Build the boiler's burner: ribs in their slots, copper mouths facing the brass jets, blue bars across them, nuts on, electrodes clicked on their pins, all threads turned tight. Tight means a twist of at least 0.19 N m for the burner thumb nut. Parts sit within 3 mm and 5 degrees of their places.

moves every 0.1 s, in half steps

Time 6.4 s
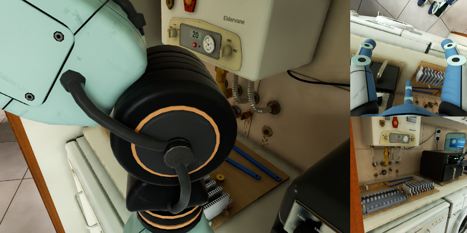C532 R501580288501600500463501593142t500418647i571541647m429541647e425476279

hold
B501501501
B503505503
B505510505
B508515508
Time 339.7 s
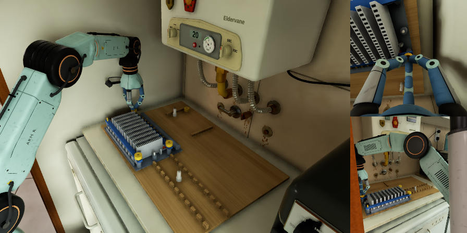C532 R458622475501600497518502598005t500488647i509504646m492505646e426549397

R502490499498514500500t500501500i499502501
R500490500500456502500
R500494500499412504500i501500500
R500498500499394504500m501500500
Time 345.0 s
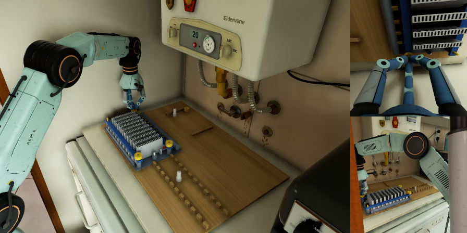C532 R458622475501600497400501509005t500490646i510506646m492506646e427549397

R500512498499612496500i499499501
R500512498499612498500
R500512498499612498500
R500512500499612498500
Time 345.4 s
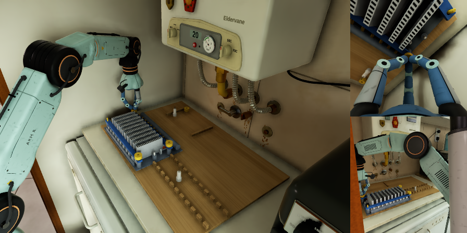C532 R458622475501600497438503578004t500490647i508505646m491506646e426549397

R502512500499612496500
R502512499499610496500
R502510499499602498500i501501501
R502500499499562498500
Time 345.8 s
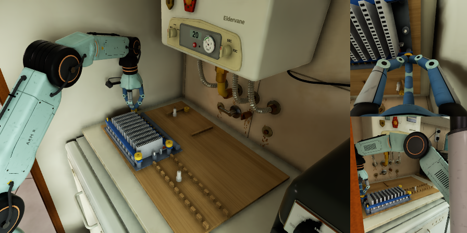C532 R458622475501600497512503599004t500490647i508504646m491506646e426549397

R502490499498514500500i501502501
R500490500500456502500
R500496500499412504500m501500500
R500500500499396504500i500500499
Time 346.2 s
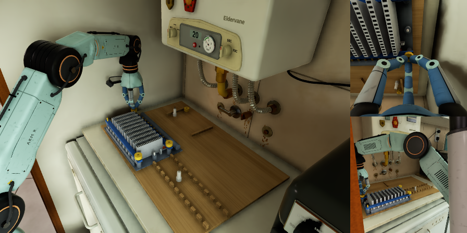C532 R458620475501600497488504599006t500490647i509506647m490505647e426549397

R500500500501390504500
R500500500501392504500
R500500500499390504500
R500500500499390504500
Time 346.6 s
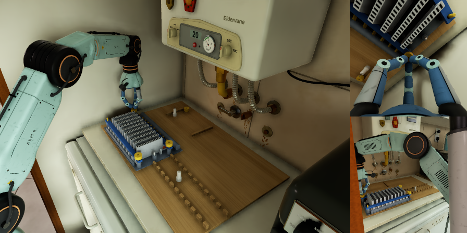C532 R458620475501600497419503559005t500489647i509506646m491505647e426549397

R500500500499390504500
R500500500501390504500
R500500500501392504500
R500500500500390502500
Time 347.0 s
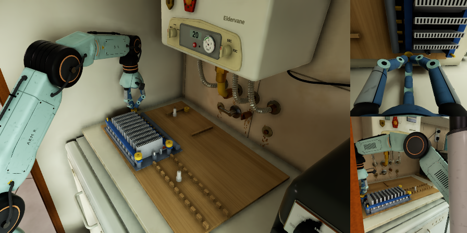C532 R458620475500600497400500492005t500489647i509506646m491505647e427549397

R500502500500400502500
R500512500500440502500
R500522500500490500500
R500516500500548498500
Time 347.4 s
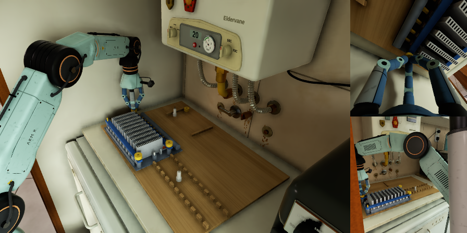C532 R458622475501600497419499441005t500490646i509506646m492506646e426549397

R500514500500590498500
R502514499499606498500m498499500
R500512498499612498500
R500512498499612498500
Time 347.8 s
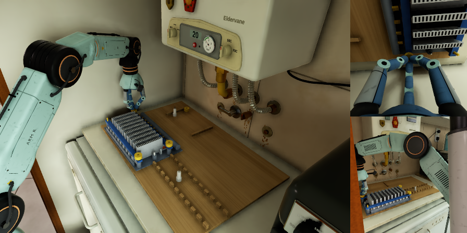C532 R458622475501600498400502509004t500490646i509506646m492506646e426549397

R500512498499612498500m498499501
R500512498499610498500t500498501i501499501
R498512500499612498500m498499502
R498512500499612498500m497499502
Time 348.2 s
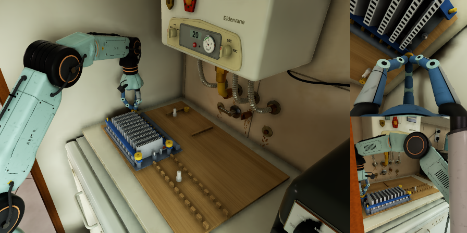C532 R458622475501600497431503572004t500490646i509505646m492505646e426549397

R500512498499612498500t500498501
R500512498499612498500i501501501
R500512498499602498500
R500512498499564498500m496499502
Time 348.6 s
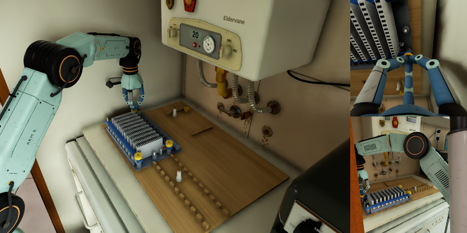C532 R458622475501600497504503600004t500490646i509504646m492505646e427549397

Rt500498501
Ri502502502
Rm495500502
R500510498
R500500498i502503502
R500492498498492501500
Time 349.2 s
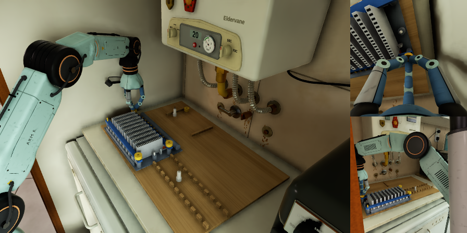C532 R458622475501600497522502598004t500489647i508505646m492505647e426549397

R500490500500452502500t500500499m496500501
R500494500500412502500t500501499i500500499m501500499
R500498500499396504500i499499499m503500499
R500500500499390504500
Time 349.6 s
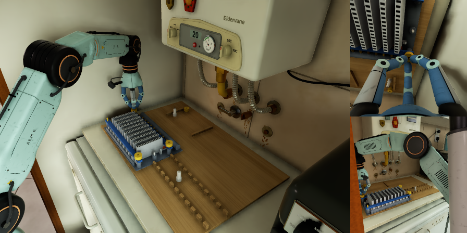C532 R458620475501600497468504595007t500489646i509506647m489505647e426549397

R500502500499390504500
R500500500499392504500
R500500500499390504500
R500500500501390504500
